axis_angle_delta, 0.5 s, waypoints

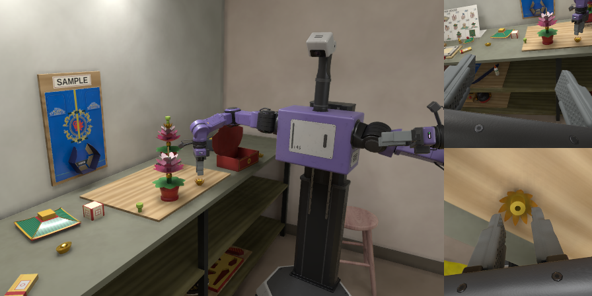R 298 -482 883, 0 0 -100, -66 -75 0, 32. L 427 334 1200, 29 -94 -15, -91 -23 -35, 94. Camera 1512 511 1446, -78 -56 -27, -58 81 2

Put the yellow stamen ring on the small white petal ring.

right position: -0.1 0.0 -2.7; rotation: 0.45 0.76 -0.47 0.4; gripper: 2.9
left position: 0.0 0.0 0.0
